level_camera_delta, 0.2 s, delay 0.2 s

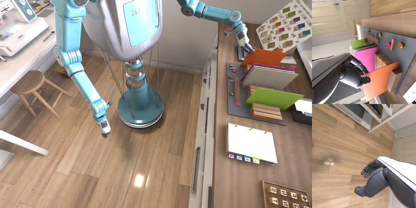R -339 845 364, -52 84 18, 49 46 -74, 40, tips 15 19 125, 21 74 125, 4 75 126. L 594 572 776, 80 56 -21, 24 2 97, 4, tips 15 -37 124, 21 -57 125, 4 -56 125. Base. Camera 1464, 0 84 55, 100 0 0

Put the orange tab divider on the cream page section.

R500500500500500500501t500499500i500500501m500500500 L500500500500500500496t500496500i500507500m500501499 B500500500
